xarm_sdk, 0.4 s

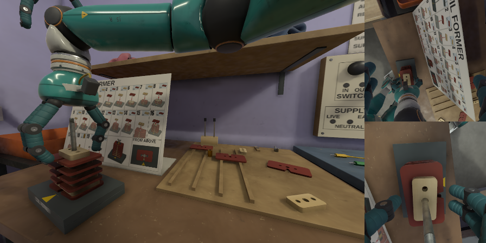R 435 199 104, -7 1 -100, -86 50 7, 64, tips 0 -41 146, 12 40 147, -12 40 147. L 563 292 400, 14 -5 -99, 75 -64 14, 126, tips 0 75 145, 12 -74 147, -12 -74 147. Base. Head -3 6. Camera 184 -5 183, 99 -6 -10, -6 -100 0
right.set_servo_cartesian([435.2, 198.8, 104.4, 176.1, -1.5, -120.3])
right.set_gripper_position(431)
right.move_thumb(0.0, -41.3, 145.6)
right.move_index(11.5, 39.8, 146.7)
right.move_middle(-11.5, 39.7, 146.7)
left.set_servo_cartesian([562.5, 291.5, 400.2, 171.9, -3.0, 50.1])
left.set_gripper_position(850)
left.move_thumb(0.0, 75.1, 145.4)
left.move_index(11.5, -74.0, 146.6)
left.move_middle(-11.5, -74.0, 146.6)
base.move(0.0, 0.0, 0.0)
head.move(-3.4, 5.6)

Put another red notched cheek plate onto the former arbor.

right.set_servo_cartesian([434.8, 197.4, 110.8, 176.1, -1.5, -120.3])
right.set_gripper_position(432)
right.move_thumb(0.0, -41.5, 145.6)
right.move_index(11.5, 39.5, 146.8)
right.move_middle(-11.5, 39.3, 146.8)
left.set_servo_cartesian([562.9, 291.6, 400.0, 171.9, -3.0, 50.1])
base.move(0.0, -0.1, 0.0)
head.move(-3.5, 5.7)
